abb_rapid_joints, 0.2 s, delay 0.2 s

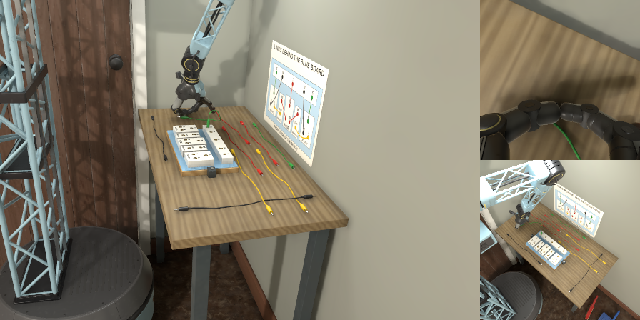R joints 8 91 26 108 12 -15 -42, 468 272 17, -2 39 -92, 92 38 14, 0, tips 0 -11 157, 30 110 168, 0 8 161, -30 110 168. Torso joints 901. Camera 265 -1342 616, 24 86 -44, 97 -23 8
MoveAbsJ [7.6,90.8,25.9,108.3,11.8,-15.2,-42.2], vmax, fine, tool0;
g_MoveTo 0.0;
Set_thumb [0.0,-11.3,156.9];
Set_index [30.3,109.8,167.9];
Set_middle [0.0,8.5,160.6];
Set_ring [-30.3,110.1,167.8];
Set_torso [901.4];

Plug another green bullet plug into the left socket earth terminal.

MoveAbsJ [4.3,87.6,24.0,108.9,13.2,-11.9,-42.2], vmax, fine, tool0;
g_MoveTo 2.1;
Set_thumb [0.0,-16.3,156.9];
Set_index [30.3,118.8,161.9];
Set_middle [0.0,13.5,159.6];
Set_ring [-30.3,118.1,161.8];
